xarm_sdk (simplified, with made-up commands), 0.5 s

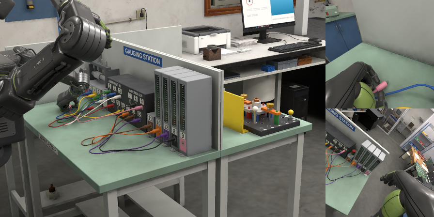R 302 -166 440, 0 0 -100, 100 0 0, 96, tips 15 -12 123, 21 106 124, 4 106 125, -13 107 122, -28 104 102. L 514 603 0, 33 39 -86, 79 -61 2, 10, tips 18 -29 106, 18 -64 108, 6 -43 74, -10 -40 66, -22 -39 59. Base. Camera -261 -1505 710, 50 81 -31, 85 -53 -3
right.set_servo_cartesian([301.9, -165.6, 440.4, -179.9, 0.1, 90.0])
right.set_gripper_position(850)
right.move_thumb(15.0, -12.0, 123.1)
right.move_index(21.1, 105.6, 124.2)
right.move_middle(4.0, 106.3, 125.3)
right.move_ring(-12.5, 106.7, 121.6)
right.move_little(-28.1, 104.4, 102.2)
left.set_servo_cartesian([514.4, 603.3, -0.4, 178.6, -30.7, 53.1])
left.set_gripper_position(84)
left.move_thumb(17.6, -29.4, 106.0)
left.move_index(17.5, -64.4, 107.9)
left.move_middle(6.4, -43.4, 73.7)
left.move_ring(-9.9, -40.0, 65.8)
left.move_little(-21.6, -39.3, 59.3)
base.move(0.0, 0.0, 0.0)

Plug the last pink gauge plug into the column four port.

right.set_servo_cartesian([301.9, -165.5, 440.4, -179.9, 0.0, 90.0])
right.move_thumb(14.9, -12.0, 123.1)
left.set_servo_cartesian([514.4, 603.0, -1.3, 178.6, -30.7, 53.1])
left.set_gripper_position(11)
left.move_thumb(17.8, -34.5, 106.9)
left.move_index(18.5, -57.1, 108.0)
left.move_middle(6.4, -43.7, 73.7)
left.move_ring(-10.0, -39.9, 65.8)
left.move_little(-21.4, -39.3, 59.4)
